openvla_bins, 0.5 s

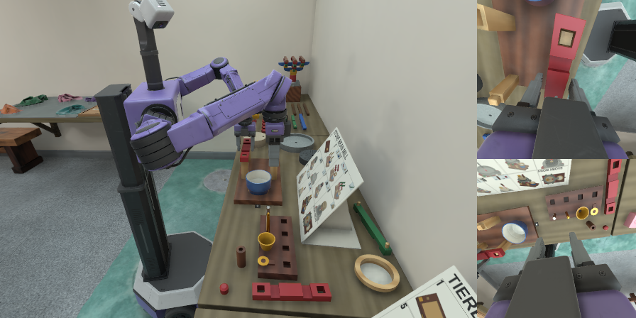R 107 -5 763, 5 87 48, -9 49 -87, 51. L 34 -52 1181, 4 88 47, -99 -1 11, 54. Base. Camera 1434, -4 -88 -47

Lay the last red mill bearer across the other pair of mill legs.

136 202 71 128 125 126 137 132 57 140 129 128 128 146 128 128 128
